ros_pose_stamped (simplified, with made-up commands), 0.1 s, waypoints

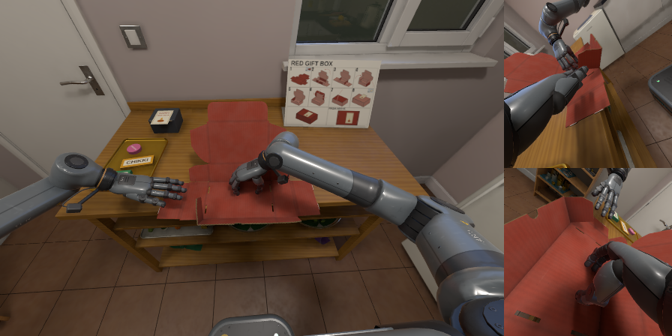R 520 -19 869, 0 0 -100, 13 99 0, 53, tips 17 14 123, 27 83 124, 6 84 124, -16 85 121. L 480 287 883, 6 -14 -99, -11 98 -15, 27, tips 58 -104 74, 33 -142 97, 6 -153 101, -22 -144 97. Base. Head -4 47. Camera 125 -5 1406, 68 -5 -73, -7 -100 0
right_pose: {position: {x: 0.5201, y: -0.0191, z: 0.8685}, orientation: {x: 0.064, y: 0.998, z: 0.001, w: 0.000}}
right_gripper: {position: 0.0531}
right_thumb: {thumb_x: 0.0170, thumb_y: 0.0136, thumb_z: 0.1231}
right_index: {index_x: 0.0268, index_y: 0.0827, index_z: 0.1244}
right_middle: {middle_x: 0.0056, middle_y: 0.0837, middle_z: 0.1241}
right_ring: {ring_x: -0.0160, ring_y: 0.0852, ring_z: 0.1211}
left_pose: {position: {x: 0.4798, y: 0.2867, z: 0.8830}, orientation: {x: -0.055, y: 0.996, z: -0.073, w: 0.025}}
left_gripper: {position: 0.0274}
left_thumb: {thumb_x: 0.0580, thumb_y: -0.1036, thumb_z: 0.0735}
left_index: {index_x: 0.0333, index_y: -0.1422, index_z: 0.0969}
left_middle: {middle_x: 0.0056, middle_y: -0.1527, middle_z: 0.1013}
left_ring: {ring_x: -0.0219, ring_y: -0.1441, ring_z: 0.0968}
base: {forward: 0.0000, left: 0.0000, turn_left: 0.000}
head: {pan: -0.071, tilt: 0.821}

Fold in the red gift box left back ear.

right_pose: {position: {x: 0.5191, y: -0.0220, z: 0.8515}, orientation: {x: 0.063, y: 0.998, z: 0.008, w: -0.006}}
right_gripper: {position: 0.0576}
right_thumb: {thumb_x: 0.0169, thumb_y: 0.0104, thumb_z: 0.1235}
right_index: {index_x: 0.0266, index_y: 0.0843, index_z: 0.1245}
right_middle: {middle_x: 0.0056, middle_y: 0.0834, middle_z: 0.1244}
right_ring: {ring_x: -0.0164, ring_y: 0.0850, ring_z: 0.1211}
left_pose: {position: {x: 0.5436, y: 0.3165, z: 0.8715}, orientation: {x: -0.101, y: 0.990, z: -0.070, w: 0.062}}
left_gripper: {position: 0.0284}
left_thumb: {thumb_x: 0.0576, thumb_y: -0.1038, thumb_z: 0.0735}
left_index: {index_x: 0.0334, index_y: -0.1421, index_z: 0.0969}
left_middle: {middle_x: 0.0056, middle_y: -0.1529, middle_z: 0.1012}
left_ring: {ring_x: -0.0221, ring_y: -0.1442, ring_z: 0.0971}
head: {pan: -0.075, tilt: 0.823}
